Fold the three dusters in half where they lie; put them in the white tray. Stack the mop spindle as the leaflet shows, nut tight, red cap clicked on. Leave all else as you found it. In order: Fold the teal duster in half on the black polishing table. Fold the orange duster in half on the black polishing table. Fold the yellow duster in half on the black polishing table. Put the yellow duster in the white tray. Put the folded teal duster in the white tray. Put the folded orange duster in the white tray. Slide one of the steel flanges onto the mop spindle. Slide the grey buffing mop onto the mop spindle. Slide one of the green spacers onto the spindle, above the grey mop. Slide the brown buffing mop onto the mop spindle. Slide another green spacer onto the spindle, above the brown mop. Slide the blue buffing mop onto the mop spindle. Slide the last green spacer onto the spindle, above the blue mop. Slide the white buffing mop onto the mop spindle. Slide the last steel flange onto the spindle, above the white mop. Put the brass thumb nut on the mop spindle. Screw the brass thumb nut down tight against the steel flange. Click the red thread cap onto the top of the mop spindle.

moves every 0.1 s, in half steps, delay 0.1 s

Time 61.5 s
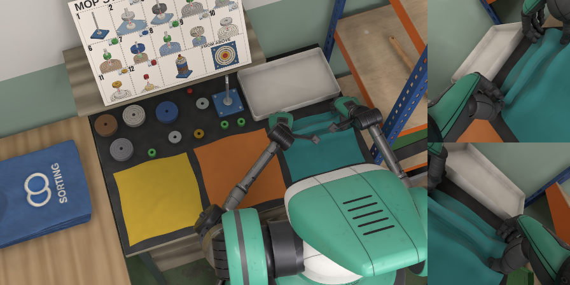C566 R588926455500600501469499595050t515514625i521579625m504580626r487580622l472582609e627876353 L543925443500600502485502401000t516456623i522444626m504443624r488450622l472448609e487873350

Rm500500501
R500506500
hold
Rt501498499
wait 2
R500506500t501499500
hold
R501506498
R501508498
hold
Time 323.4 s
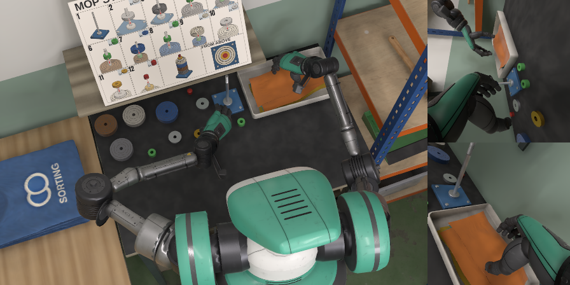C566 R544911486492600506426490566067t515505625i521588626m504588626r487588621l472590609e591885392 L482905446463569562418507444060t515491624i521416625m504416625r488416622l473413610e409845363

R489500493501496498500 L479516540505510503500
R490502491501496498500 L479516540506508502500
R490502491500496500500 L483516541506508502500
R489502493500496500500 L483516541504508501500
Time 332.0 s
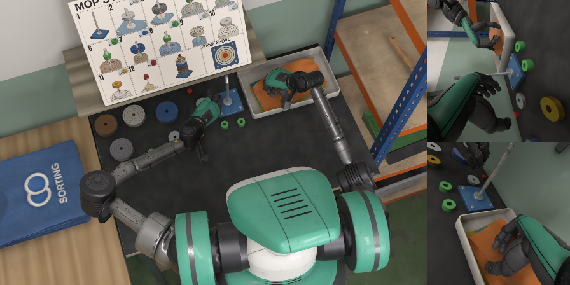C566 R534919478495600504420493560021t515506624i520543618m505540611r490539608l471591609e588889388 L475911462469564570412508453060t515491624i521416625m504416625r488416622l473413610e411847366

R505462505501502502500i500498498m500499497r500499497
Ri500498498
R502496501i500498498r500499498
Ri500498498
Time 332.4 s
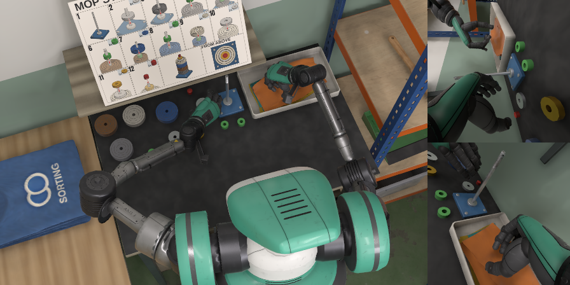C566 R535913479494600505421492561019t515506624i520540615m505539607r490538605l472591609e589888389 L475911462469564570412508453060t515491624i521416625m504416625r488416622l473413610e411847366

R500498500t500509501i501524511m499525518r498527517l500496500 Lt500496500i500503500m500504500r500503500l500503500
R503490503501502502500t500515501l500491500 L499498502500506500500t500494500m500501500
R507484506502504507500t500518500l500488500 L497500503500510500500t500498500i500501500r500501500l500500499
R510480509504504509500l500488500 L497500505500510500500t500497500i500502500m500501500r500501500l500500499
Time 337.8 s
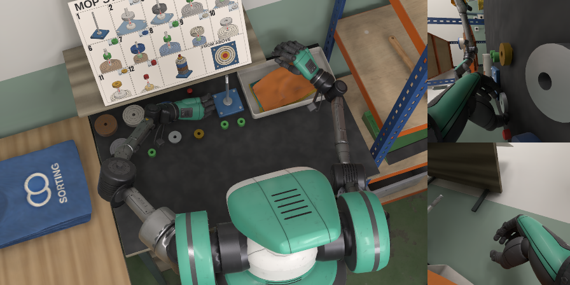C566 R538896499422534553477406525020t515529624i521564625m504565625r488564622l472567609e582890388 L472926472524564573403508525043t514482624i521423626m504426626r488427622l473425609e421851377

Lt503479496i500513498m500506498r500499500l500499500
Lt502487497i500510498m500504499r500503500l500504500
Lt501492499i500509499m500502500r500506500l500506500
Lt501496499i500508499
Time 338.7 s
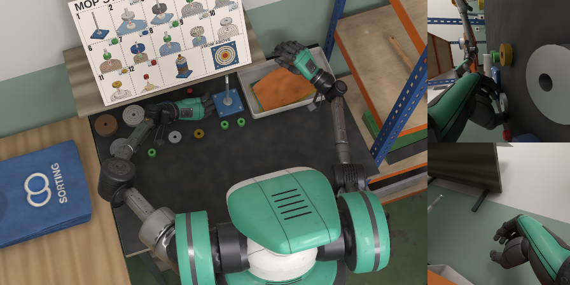C566 R538896499422534553477406525020t515529624i521564625m504565625r488564622l472567609e582890388 L472926472524564573403508525036t514479624i521425626m504430625r488433622l472431609e422851377

hold
Lt501500500
Li500502500
L499500502t501500500i500501500
L499498502499500502500t500501500i500499500r500499500l500499500
Li500498500m500498500r500498500l500498500
L500500500501498504500t500502500i500498500m500497500r500497500l500497500
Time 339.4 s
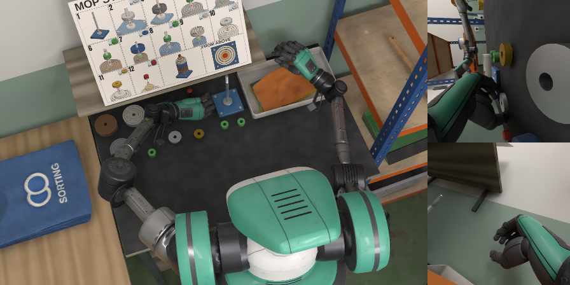C566 R538896499422534553477406525020t515529624i521564625m504565625r488564622l472567609e582890388 L472926473523564573403507525038t514480624i521424626m504429625r488433622l472430609e422851377

L500500500503498505500t500503500i500497500m500497500r500497500l500497500
L502502501502500507500t500506500i500494500m500494500r500493500l500493500
L502504501500500506500t501505500i500494500m500494500r500490500l500490500
L502504501500500506500t501503500i501494500
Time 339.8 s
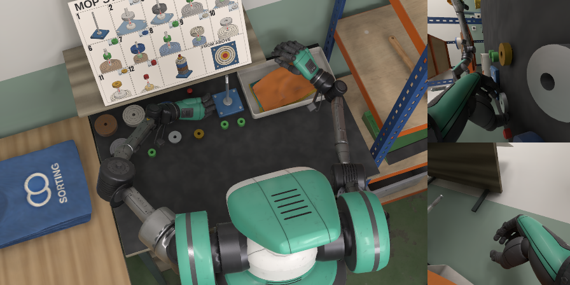C566 R538896499422534553476406525020t515529624i521564625m504565625r488564622l472567609e582890388 L472926473520564574403503524046t514484624i520422625m504424625r488427622l472424610e421850377

L502504499i501494500
Li502494500r500498500
L502506499499500502500
Li502494500
hold
R499500502 Lt500497500i502500501m500503500r500503500l500502500
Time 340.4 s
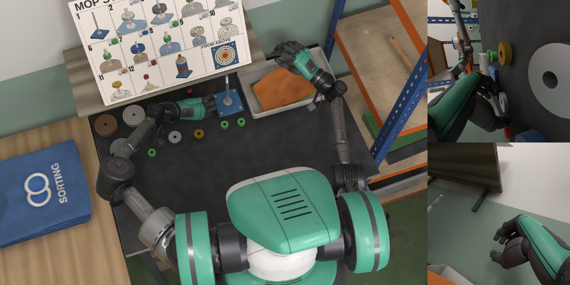C566 R538896499422534553476406525020t515529624i521564625m504565625r488564622l472567609e582890388 L472926473519564574403501523051t515486624i520420625m504421625r488420622l472418609e421849377

Lt500495500i501504501m500505500r500505500l500504500
Lt500495500i501504500r500505500
L502506501t500496500i501505500m500505500r500505500l500504500
Lt500496500i501505500l500504500
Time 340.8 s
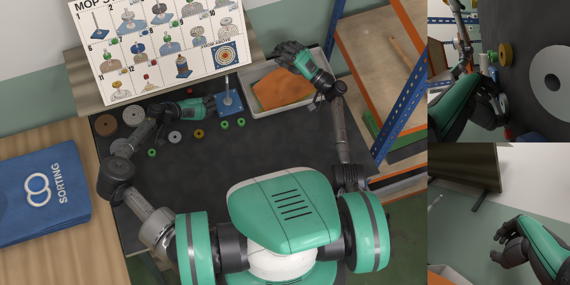C566 R538896499422534553477406525020t515529624i521564625m504565625r488564622l472567609e582889389 L472926473519564574403502524041t515481624i520423625m504426625r488426622l472423609e421849377

hold
Lt500501500i501505500r500501500l500502500
Lt500498500i501502500r500503500l500503500
Lt501489498i501506499m500503499r500501500l500501500
Lt501482496i501510498m500505499
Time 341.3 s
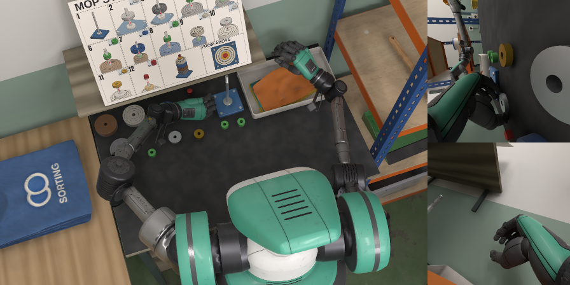C566 R538896499422534553477406525020t515529624i521564625m504565625r488564622l472567609e582889389 L473926472519564574403502524036t515478624i520424625m504429625r488429622l472427609e421849377

Lt501481495i501512498r500502500l500502500
Lt501484496i501514498m500504499r500504500l500504500
Lt502487497i501512498
Lt503492499i501511499m500501501
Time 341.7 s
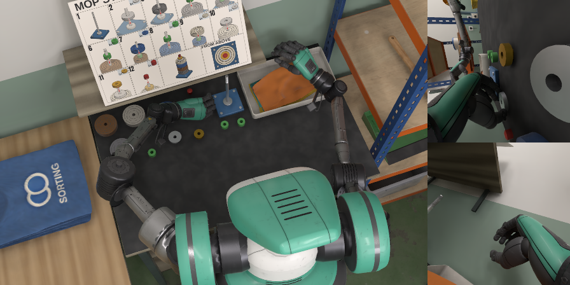C566 R538896499422534553477406525020t515529624i521564625m504565625r488564622l472567609e582889389 L472926473519564574403501524028t513472623i520423625m504435624r488433622l472431609e421849377

Lt503496500i501510499m500499501r500501500
Lt503498500i500508499m500498501
Lt503499500i500507499m500498500
Lt503500500i500506499m500498500
Lt504501500i501505499
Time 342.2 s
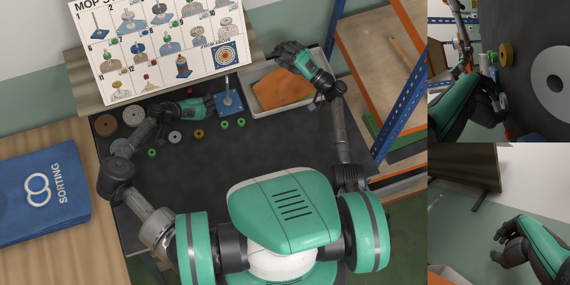C566 R538896499422534553477406525020t515529624i521564625m504565625r488564622l472567609e582889389 L473926472519564574403501524032t513475624i520424625m504432625r488433622l472431609e421849377

Li501504500
hold
Lt501495500i501506500
Lt500492499i501508499m500501500
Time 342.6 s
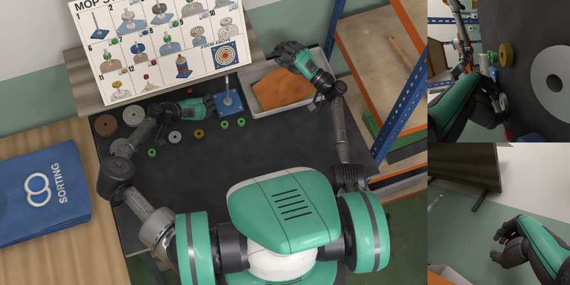C566 R538896499422534553477406525020t515529624i521564625m504565625r488564622l472567609e582889389 L472926472519564574403501524034t516476624i520423625m504432625r488433622l472431609e421849377

Lt500494499i501506499
L499506502500500500500t500499500i500502500
L499504504499500498500t501502500i500499500m500499500r500499500l500499500
L499504504499500498500t501503500i500498500m500497500r500498500l500498500
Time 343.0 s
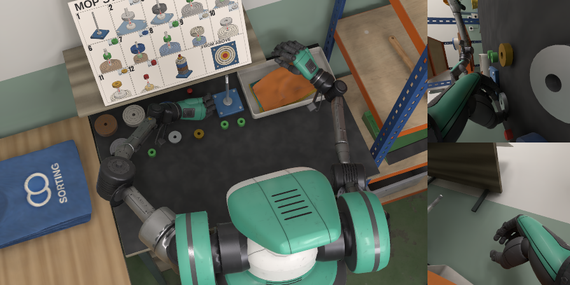C566 R538896499422534553477406525020t515529624i521564625m504565625r488564622l472567609e582889389 L472926473520564574403503524034t515477624i520423625m504432625r488433622l472431609e421850377

L499504504499500498500t501503500i500498500m500497500r500497500l500497500
L499504502499500496500t500503500i500497500m500497500r500497500l500497500
L499504502497500495500t501506500i500495500m500496500r500496500l500496500
R500500500 L499504502499500496500t501506500
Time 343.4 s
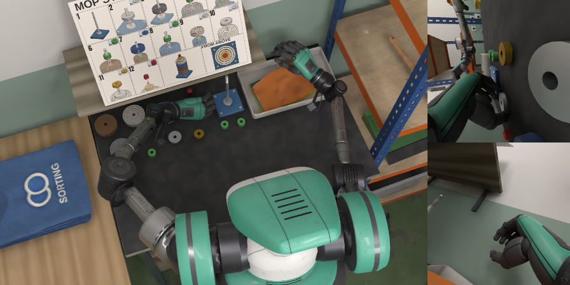C566 R538896499422534553477406525020t515529624i521564625m504565625r488564622l472567609e582889389 L472926473522564573403506524040t515478624i520419625m504428625r488429622l472427610e422851378

Lt502506500i500499500
Lt503506500i500502500
Lt503506501i500503500
Lt501501501i501502500m500502500r500503500l501502500
Lt501497501i501507500m500504500r500505500l501504500
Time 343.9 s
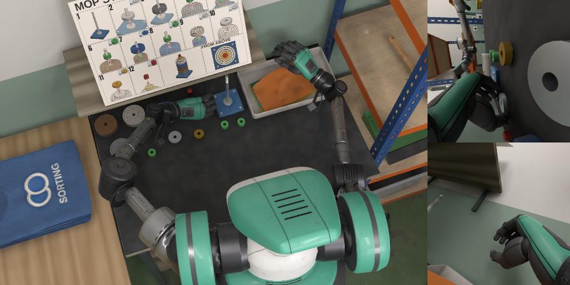C566 R538896499422534553477406525020t515529624i521564625m504565625r488564622l472567609e582890388 L473926473523564573403506524043t514481623i520420625m504426625r488428622l472425610e422851378

Li501512500m500504501r500504500l500504500
Lt501496501i501512500m500504501l500503500
Lt501496500i501500500
L496504501i501503499m500501499r500502500l500502500
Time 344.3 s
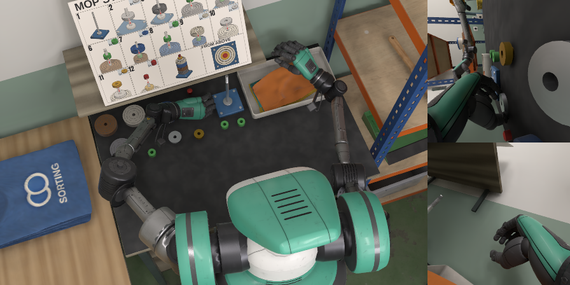C566 R538896499422534553477406525020t515529624i521564625m504565625r488564622l472567609e582890388 L473926473523564573403507524036t514479625i520425626m504431626r488432622l472430610e422851377

Lt501489498i500507499m500502499
Lt502483496i500513498m500503499r500501500
Lt502482495i500514497m500503499
Lt502483496i500517497m500504499r500501500l500502500
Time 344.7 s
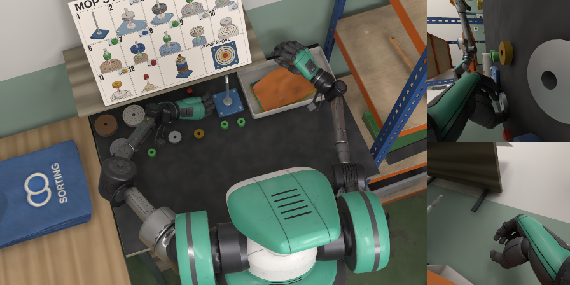C566 R538896499422534553477406525020t515529624i521564625m504565625r488564622l472567609e582890389 L472926473523564573403507524031t515475624i520424626m504434625r488434622l472431610e422851377

Lt502484496r500502500l500503500
hold
Lt502484496m500502500r500502500
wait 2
Lt502483496i500518497l500501500
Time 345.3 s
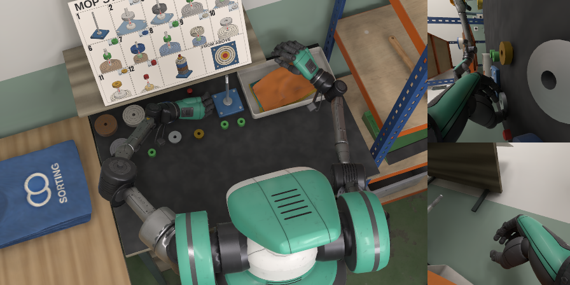C566 R538896499422534553477406525020t515529624i521564625m504565625r488564622l472567609e582890388 L472926473523564573403507524028t515474624i520423626m504439624r488437622l472435610e422851377

hold
L498504499499500502500
Lt502485496i500516497
L500504500t501488497i500515497m500499500
Lt501490498i501514498
Lt501490498i501513498
hold
L498504499
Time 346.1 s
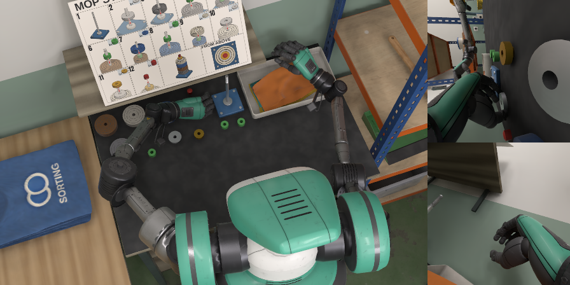C566 R538896499422534553477406525020t515529624i521564625m504565625r488564622l472567609e582890388 L473926473523564573403507524029t514475624i521424626m504438624r488437622l472435610e422851378

L498500499
L498496499
L498490499
L498484499
L498482499t502493499i499512498m500498501
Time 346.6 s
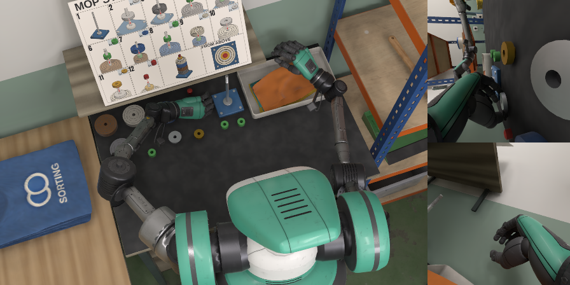C566 R538896499422534553476406525020t515529624i521564625m504565625r488564622l472567609e582890389 L472924473522564573403506524029t514475624i522424626m504438624r488437622l472435610e421850377

L499484498t502496499i499509498m500497501
L500484500m500498501
L500486500t501493498
Lt501487498i499509499m500501500
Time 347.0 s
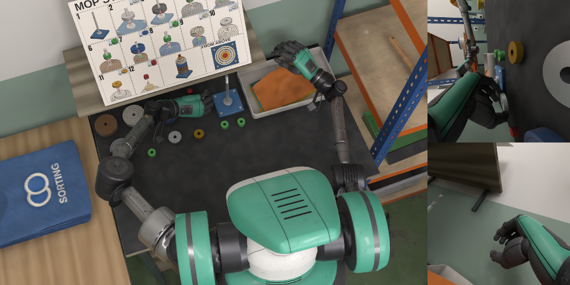C566 R538896499422534553477406525020t515529624i521564625m504565625r488564622l472567609e582890388 L472921473523564573403506524032t515478625i522426625m504435625r488437622l472435610e420848377

Lt501482496i499511498m500503499
L500498500t502480495i499514498
Lt502481495i499516497m500502499
Lt502484496i499515497
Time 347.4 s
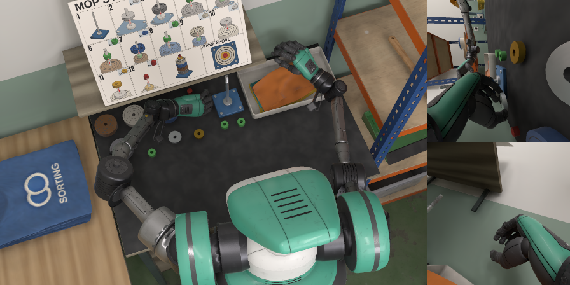C566 R538896499422534553476406525020t515529624i521564625m504565625r488564622l472567609e582890388 L472921473523564573403506524028t515474624i521424626m504438624r488437622l472435610e420848377

Lt502487497i499514497
L499492498500498500500t502489498i499513498m500499501
L495480495500496500500t502490498
L494470492500492500500i499512498
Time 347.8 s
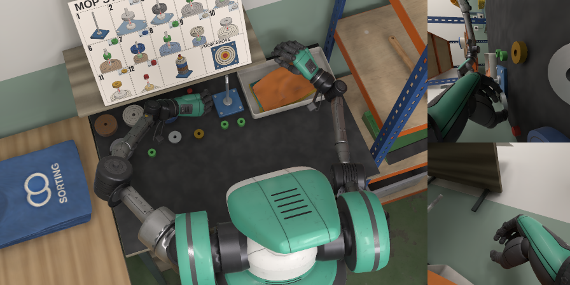C566 R538896499422534553477406525020t515529624i521564625m504565625r488564622l472567609e582890388 L471919473521564573403506523029t515475624i521425626m504438624r488437622l472435610e419846376

L494466490501490498500t501490498i499511498m500499500
L494464490501488498500t501492498i499510498
L497464489500486500500t501493498m500499500
L501464490500484500500i500509498
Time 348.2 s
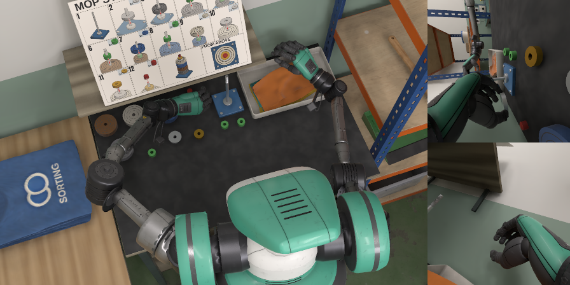C566 R538896499422534553477406525020t515529624i521564625m504565625r488564622l472567609e582890389 L470912471515564575401507514031t515477624i521425626m504437625r488437622l472435610e414841371

L503464488500482500500t501489498i500511498
L503464488500480500500t502482496i500513497m500502499
L506464487498478499500t502479495i499515497m500503499
L506464485498476499500
